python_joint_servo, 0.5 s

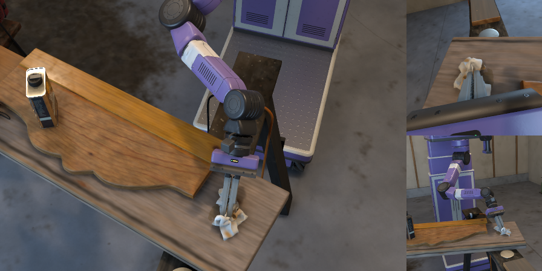R joints 43 60 -87 95 -156 62 52, 1015 59 817, 74 8 -67, 10 -99 0, 3. Torso joints 352. Camera 1563 176 1959, -54 -17 -83, -30 95 0
arm.servo_j([0.751, 1.046, -1.520, 1.656, -2.716, 1.076, 0.901])
arm.gripper.move(0.003)
torso.move(0.352)

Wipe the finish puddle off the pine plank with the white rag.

arm.servo_j([0.677, 1.048, -1.497, 1.598, -2.724, 1.078, 0.916])
arm.gripper.move(0.005)
